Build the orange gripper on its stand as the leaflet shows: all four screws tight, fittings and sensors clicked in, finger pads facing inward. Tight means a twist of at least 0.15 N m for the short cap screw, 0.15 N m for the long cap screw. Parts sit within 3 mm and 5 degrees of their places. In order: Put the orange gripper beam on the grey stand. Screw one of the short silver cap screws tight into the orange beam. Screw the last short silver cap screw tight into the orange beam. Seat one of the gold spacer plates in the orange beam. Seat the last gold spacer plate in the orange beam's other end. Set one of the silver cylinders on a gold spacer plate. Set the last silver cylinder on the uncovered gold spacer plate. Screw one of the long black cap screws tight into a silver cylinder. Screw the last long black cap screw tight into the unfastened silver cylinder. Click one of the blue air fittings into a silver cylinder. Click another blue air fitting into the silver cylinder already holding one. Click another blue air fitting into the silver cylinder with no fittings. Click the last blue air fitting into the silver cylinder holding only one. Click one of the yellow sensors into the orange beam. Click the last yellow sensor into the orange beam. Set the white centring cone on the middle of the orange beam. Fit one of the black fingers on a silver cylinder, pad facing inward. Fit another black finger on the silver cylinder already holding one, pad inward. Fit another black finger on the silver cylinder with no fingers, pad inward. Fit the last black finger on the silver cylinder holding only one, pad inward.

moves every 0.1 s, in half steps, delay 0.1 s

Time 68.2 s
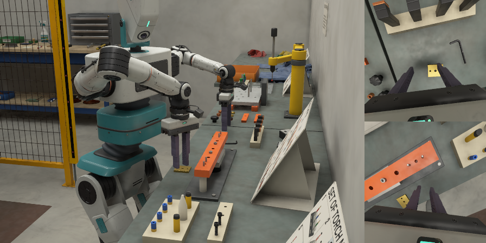C516 R496642605500600500422500437030e451543554 L549652747500600500471500404080e493571796

hold
L487504490500504500500
L472506480500510500500
L463512474500514500500
L462518471500516500500
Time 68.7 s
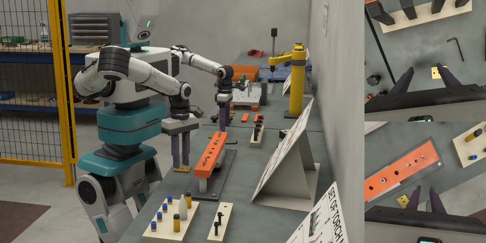C516 R496642605500600500422500437030e451543554 L546652745500600500467500405080e492571796

L477522482500512500500
L492524494
L500518500
L502510501
L502510501
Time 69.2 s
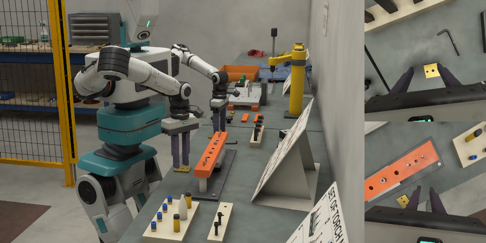C516 R496642605500600500422500437030e451543554 L541657741500600500460500409079e493569796

L502512501
hold
hold
L501494503e498508499
L498480499506498502500
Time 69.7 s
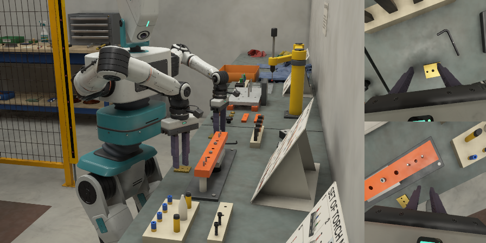C516 R496642605500600500422500437030e451543554 L541657741500600499459499409079e493569796

L486478492508496512500
L476486486512494522500
L473498482513492527500
L475506483511494526500
L484514491506496518500
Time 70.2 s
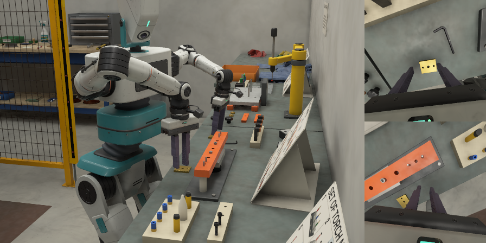C516 R496642605500600500422500437030e451543554 L536654738485599506464500407080e504570793

L494520498
L498516499
L500510500
L502506501
L502504501
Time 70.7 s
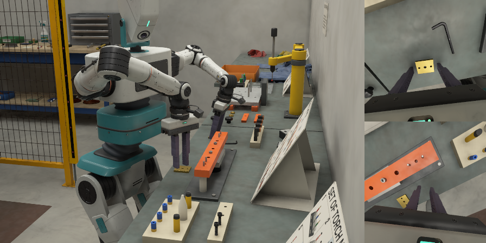C516 R496642605500600500422500437030e451543554 L534658737477597509465500406080e510570791

hold
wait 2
L501500498500500500460
L500500500500500500460
L500500500500500500460
hold
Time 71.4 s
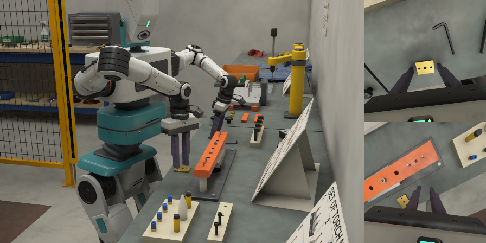C516 R496642605500600500422500437030e451543554 L534658737477597508465500406080e511570791

hold
L500500500500500500460
L500500500500500500490
L500500500500500500490
L500500500500500500490
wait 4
L499482497
L499462493
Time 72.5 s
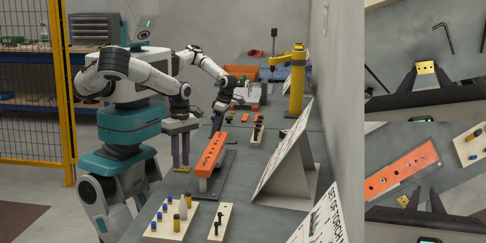C516 R496642605500600500422500437030e451543554 L534658737477597509465500406057e511570791

L500448474500498500500
L500442452
L501446431502496501500
L501454416
L499458409499496502500
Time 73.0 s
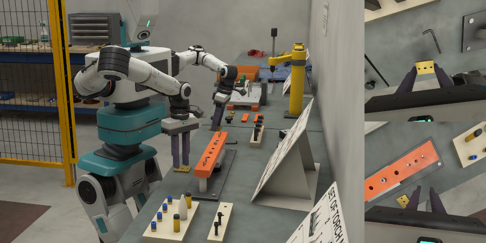C516 R496642605500600500422500437030e451543554 L534645727478597508467501406057e517571788

L499458409499494502500
L500458411
Re500500500 L501458409498496499500e575484429
L501460409498494499500
L501458409498494499500
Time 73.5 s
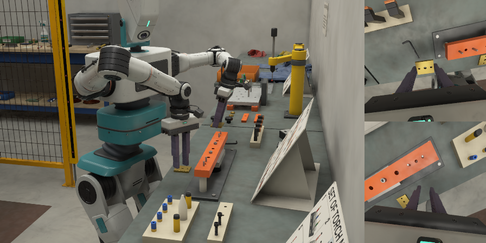C516 R496642605500600500422500437030e451543554 L534633701477597508471501404057e541569771

L498458410
L498460410499496502500
L499474413499496502500
L500488422498496499500
L501506451
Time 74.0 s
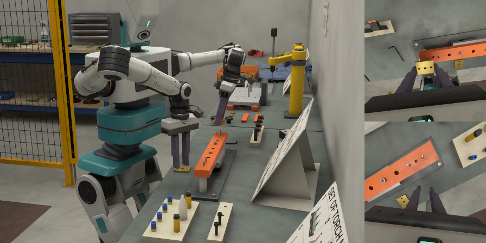C516 R496642605500600500422500437030e451543554 L534623677476597507475501403057e555564746

L500520478
R500500500 L500520496e501504498
L500512500e499500502
L502506501e499500502
Le499498502
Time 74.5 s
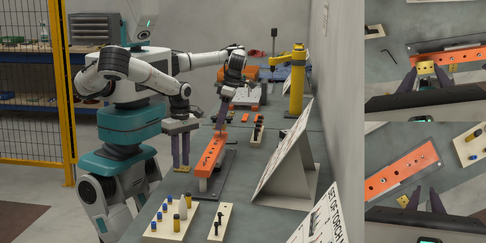C516 R496642605500600500422500437030e451543554 L534627669477597506476500403057e558564740

L499500502
hold
L500500500
hold
hold
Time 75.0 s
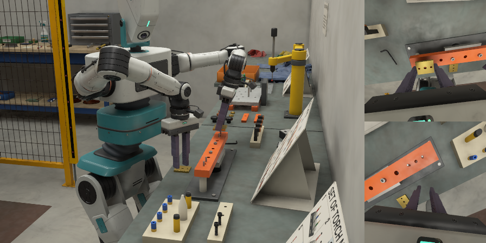C516 R496642605500600500422500437030e451543554 L534627670477597506476500403057e558564740

hold
L500504500
L500510500501498503500
L500512500
L500510500
L500512500
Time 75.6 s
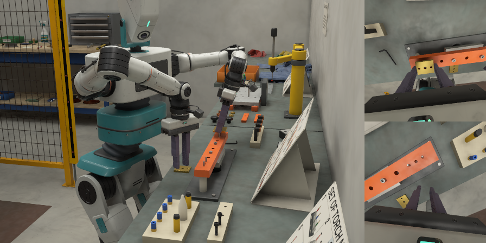C516 R496642605500600500422500437030e451543554 L534629670475597506477500403057e558565740

L500512500
L500506500
L500502500
hold
hold
L500506500
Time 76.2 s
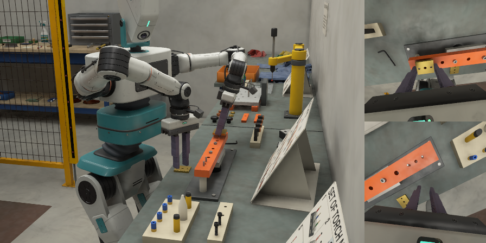C516 R496642605500600500422500437030e451543554 L534632670476597506477501403057e558566740

L500512500
L500514500
L500514500
hold
hold
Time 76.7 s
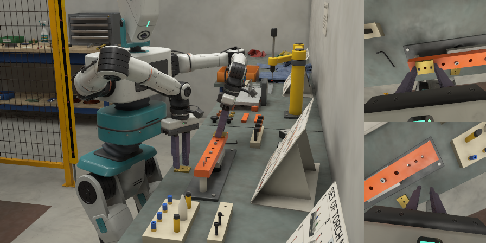C516 R496642605500600500422500437030e451543554 L534635670476597506477500403057e558568740

L500504500500500500518
hold
hold
hold
hold
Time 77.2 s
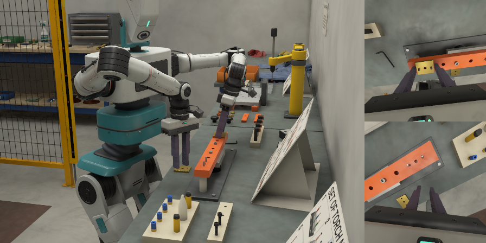C516 R496642605500600500422500437030e451543554 L534635670476597506477500403073e558568740

L500502500
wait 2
R501502518500490500540 L500484500
R501504539500482500540 L505470504
R500506552500476500540 L526472522500504500500
R501506559500468500540 L549484538500508500500
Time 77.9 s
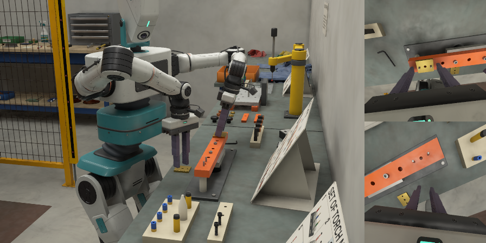C516 R496642609500600500427500432030e454543556 L535632670476597506477500403075e558567741

R502506564502466501528 L563500550500508500500
R501508561502466501500 L568512555500510500500
R501508559500466500500e545500538 L559532546502510501500
R501508559500466500500e545500543 L543548533503508499500
R501512561502466501500 L523550518501506498500
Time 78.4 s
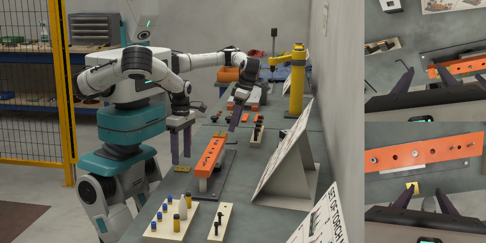C516 R496644626500600500452500412072e467544565 L551633682476597508469500405075e554568751

R499518558503468499500 L508540506
R501524539501476498500 L500522500
R501526518500486500500
R500520504500494500500
R500514500 L500500500
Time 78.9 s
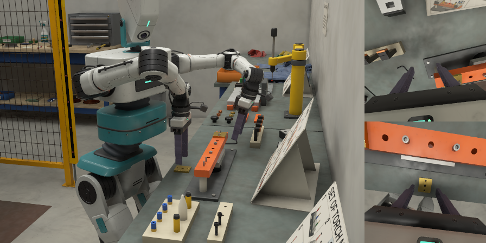C516 R496650638500600500476500403072e477548574 L553642685476597509466500406075e553571752

R500508500
R500504500
hold
hold
hold
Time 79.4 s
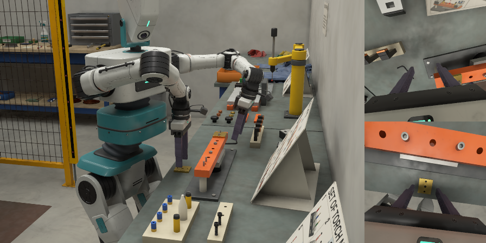C516 R496652638500600500476500403072e478549575 L553642685477597509466500406075e553571752

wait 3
R503498499
hold
R500500500
hold
R500502500
R502514501
R506528500
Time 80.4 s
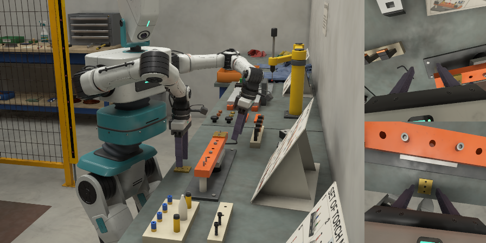C516 R497652638500600500476500403072e478549575 L553642685477597509467500406075e553571752

R504528500
R501522498
R500514500
R500508500
R500506500
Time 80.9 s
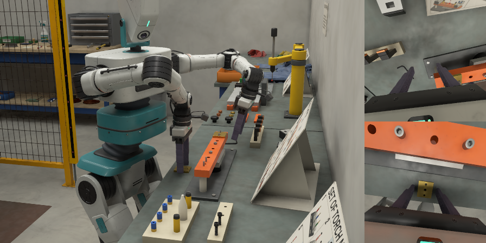C516 R497658638500600500476500403072e480553576 L553642685477597509466500406075e553571752

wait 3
R500500500500500500460
R500500500500500500460
R500500500500500500460
hold
R500500500500500500460
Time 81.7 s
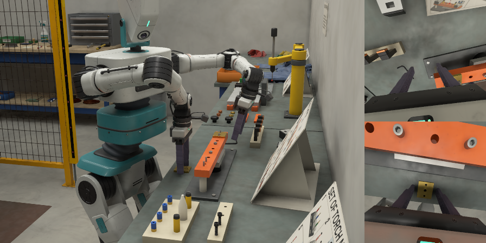C516 R497659638500600500476500403067e480553576 L553642685477597509466500406075e553571752

R500500500500500500460
R500500500500500500490
R500500500500500500490
R500500500500500500490
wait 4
R500482500502496501500
R500460500502488501500
R502438494500472500500
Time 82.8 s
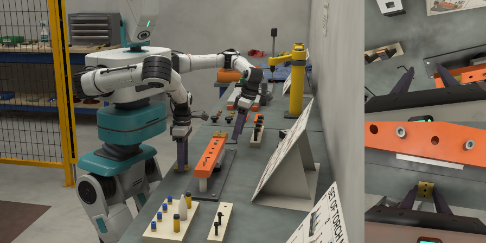C516 R497656638500600501479501402050e479553575 L554642685477597509467500406075e553571752

R506422485498456499500
R515420469500444500500
R523428451500436500500
R528444434500430500500e451488456
R532456424500430500500e453498457
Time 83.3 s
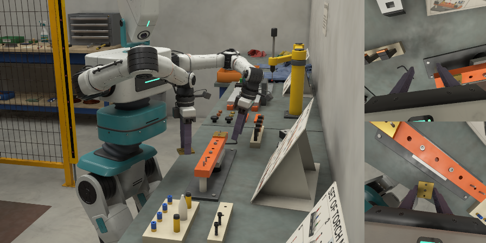C516 R501636629500600500528500404050e470544567 L554642685477597509467500406075e553571752

R535462421500430500500e458508461
R535464421500430500500e462510467
R536462420498430499500e466508473
R536462420498430499500e472510478
R534472423498436499500e479510483
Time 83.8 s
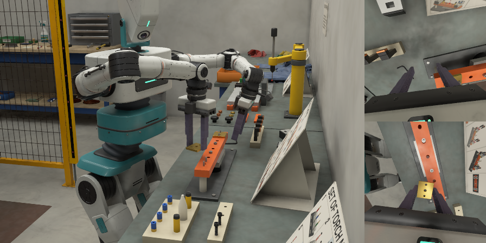C516 R511625607500600501582501442050e458546557 L553642685477597509467500406075e553571752

R531488431498446499500e486512488
R519508454498464499500e493516491
R508520482500480500500e500514496
R502518496
R500512500498498499500
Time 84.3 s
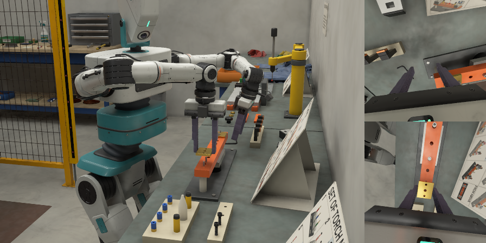C516 R516626595500600501597501476050e454550553 L554642685477597509467500406075e553571752

R500506500
R499504502
hold
hold
hold
R501502503
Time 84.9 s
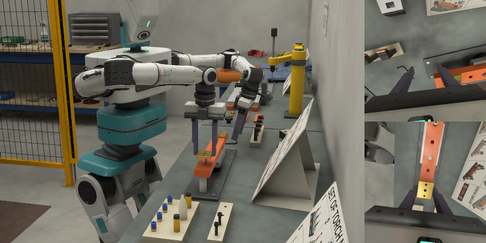C516 R516627595500600500597500476050e455551553 L554642685477597509467500406075e553571752

R501508503503500499500
R500512500
R500512500
R500512500
R500512500
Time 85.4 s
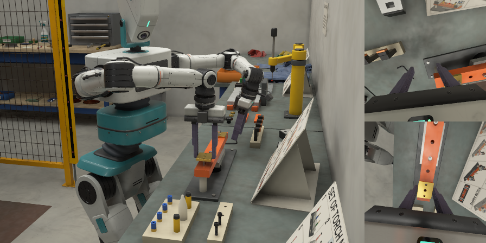C516 R516630595500600501597500476050e454552552 L553642685477597509466500406075e553571752

R500508500
hold
hold
hold
R499504502
R499512502
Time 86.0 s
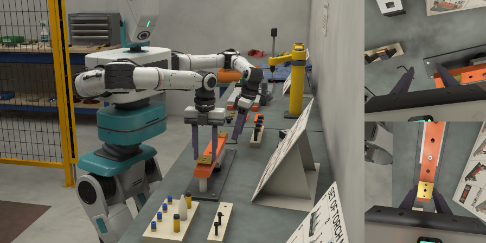C516 R516632595500600501597500476050e455553552 L554642685477597509466500406075e553571752

R499516502
R499514502
R499508502
hold
hold
R499502502500500500517
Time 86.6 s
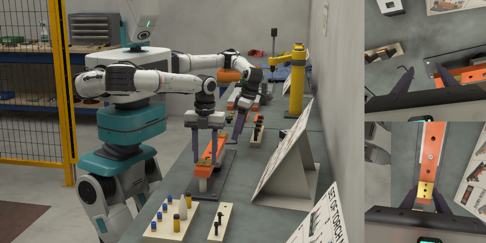C516 R516635595500600500597500476050e455554552 L554642685477597509467500406075e553571752

hold
hold
hold
hold
hold
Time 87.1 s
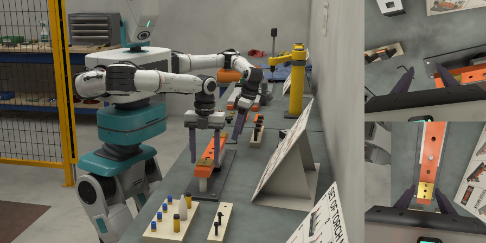C516 R516635595500600500597500476067e455554552 L553642685477597509467500406075e553571752

R501500498
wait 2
R500480500 L504480502500498500504
R496460494500502500500 L512462507499494497500e494482510
R484456470500510500500 L536458522498488495500e487482525
R470462442500516500500 L558464537498484495500e483490530
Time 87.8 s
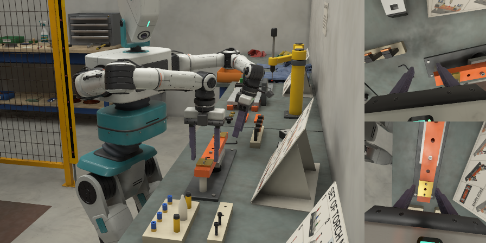C516 R516631594500600501597500475067e454553552 L555637686477597508469500405075e553569753

R461480421501520503500 L575482549499482493500e481492531
R455494410499522502500e425506471 L586498553499480491500
R454502407500524500500e424502475 L589504557499478491500
R454502407500524500500e427508478 L589506557499478491500
R452504406499526502500 L589510557500478489500
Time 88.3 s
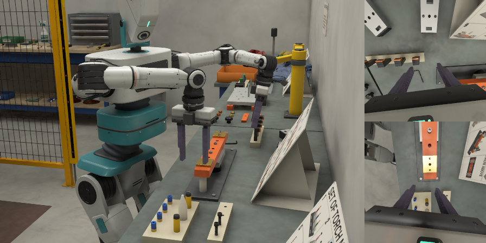C516 R505626573501600501590500457067e435552545 L576633699483599502486500401079e548567761

R452504406499526502500 L591510557501478487500
R452504406499526502500 L590508559500478489500
R454504407497526501500 L591506557500478489500
R454504407497526501500 L591506557503478488500
R454504407499524502500e454508500 L589508557503478488500
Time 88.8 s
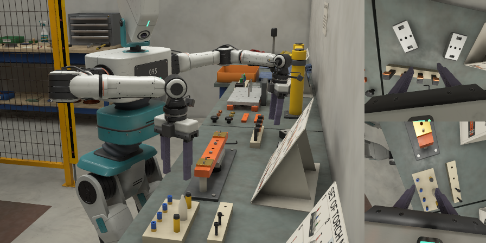C516 R492627547500600501577500436067e417557541 L601635715491600499508499400079e547568762

R455504412499522502500e462506502 L586518553502480490500
R460502418498518499500e471508501 L577528549503484493500
R469502435498514499500e478506502 L552534532503488493500
R477502456499510502500 L527534513
R488500478 L509526504502498496500
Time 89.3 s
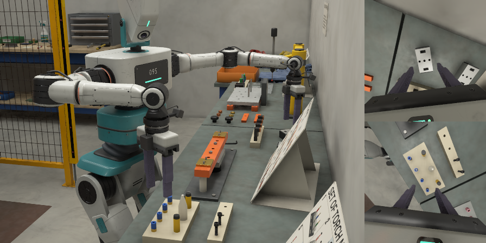C516 R481628524500600501563500422067e407559542 L621641729498600500525500403079e552570755

L503516499
R500500500498500499500 L500508500
L501504498
hold
hold
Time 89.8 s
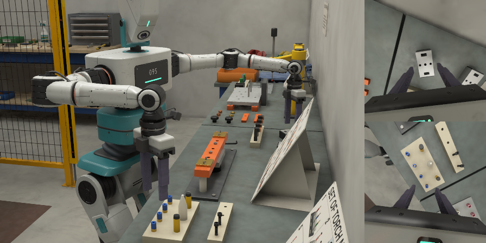C516 R479628521500600500561500421067e407560542 L623645729500600500526500403079e552571754

L500500500
hold
L500504500
L504520502
L508536501
L506540500
L502536501
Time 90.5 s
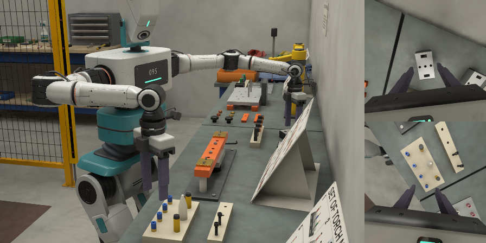C516 R479628521500600500561500421067e407560542 L624649729500600500526500403079e553573753

L500526500
L500514500
L500508500
hold
hold
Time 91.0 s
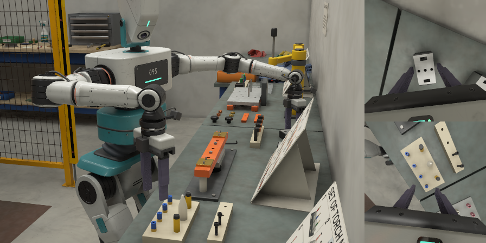C516 R479628521500600500561500421067e407560542 L624655729500600500526500403079e553575752

L500500500
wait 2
L500500500500500500460
L500500500500500500460
L500500500500500500460
L500500500500500500460
L500500500500500500460
L500500500500500500490
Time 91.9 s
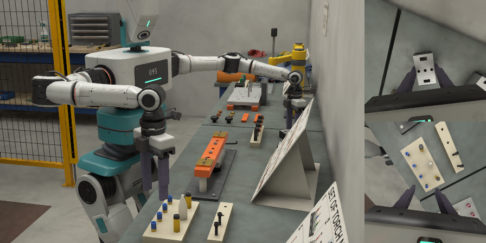C516 R479628521500600500561500421067e407560542 L624656729500600500526500403058e553575752

L500500500500500500490
L500500500500500500490
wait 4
L500480500500502500500
L496458498
L489430491498504499500
L475414481500508500500
L455420468500510500500
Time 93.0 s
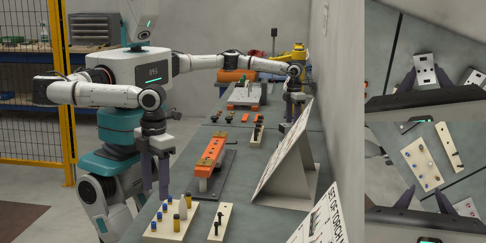C516 R479628521500600500561500421067e407560542 L622645728500600500523500403058e552572754

L436436456500512500500
L422454448499512502500
L415466443499512502500
L414474442499514502500
L414476440499514502500
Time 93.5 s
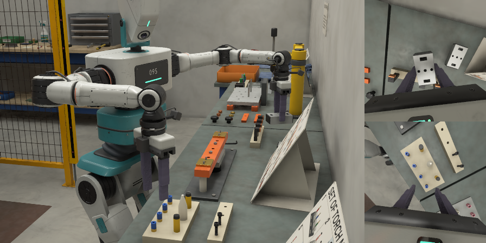C516 R479628521500600500561500421067e407560542 L602632715501600501512501401058e546568764

L414478440499514502500
L414478440499514502500
L414476442499514502500
L412476441499514502500e506488490
L413478440499514502500e511482485
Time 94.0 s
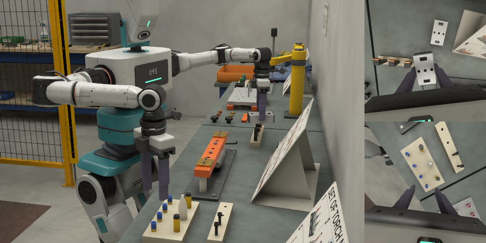C516 R479628521500600500561500421067e407560542 L579626699501600501498501400058e545568766

L413478438499514502500
L413478440499514502500
L413478440499514502500
L414476440499512502500
L414478440499512502500
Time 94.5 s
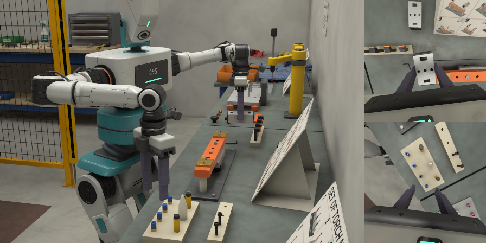C516 R479628521500600500561500421067e407560542 L555621683501600500485500401058e549564759

L416488441499512502500
L421500445499510502500
L445514462499508502500e516488450
L471522481
L490518494499502502500
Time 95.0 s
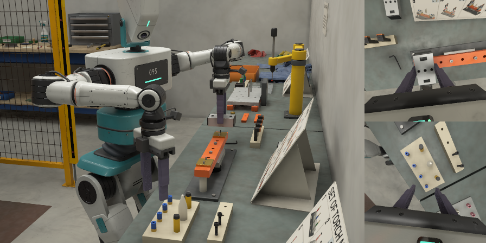C516 R479628521500600500561500421067e407559542 L536621670501600500476501403058e556560742

R500500500 L496512498
L499504497
L500500500
L500498500
L500498500
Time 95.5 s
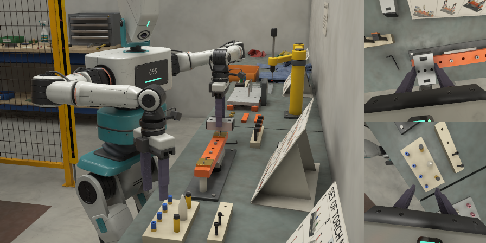C516 R479628521500600500561500421067e407559542 L535624670500600500476500403058e557561741

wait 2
L498502499
L498506499
L500508500
L500508500
L500510500
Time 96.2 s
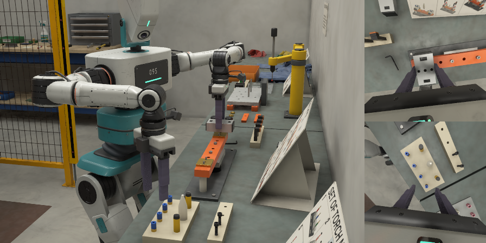C516 R479628521500600500561500421067e407559542 L535626669500600500476500403058e557562741

L500510500
L500510500
L500510500
L500504500
hold
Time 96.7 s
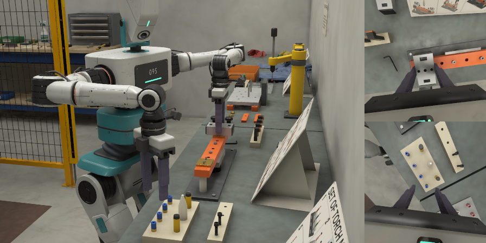C516 R479628521500600500561500421067e407559542 L535630670500600500476500403058e557563741

hold
L500502500501500498517
hold
hold
L500502500500500500500
L500500500
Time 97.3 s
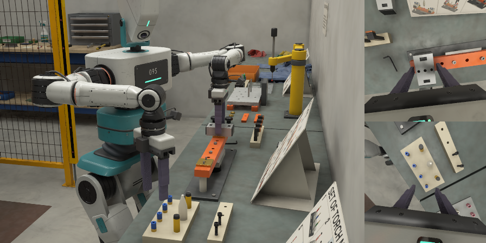C516 R479628521500600500561500421067e407559542 L535630670501600500476501403075e557564741

hold
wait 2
L500480500
L504458502
L522448505
L546452509
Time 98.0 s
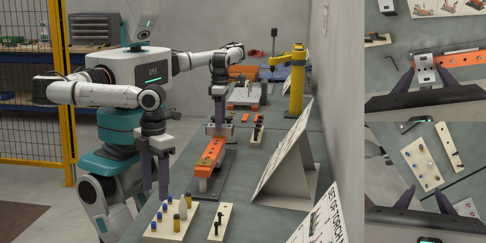C516 R479628521500600500561500421067e407559542 L535625670501600500476500403075e557562741

L573478511500502500500
L593510515500504500500
L602526516
L602528516500502500500
L602528516
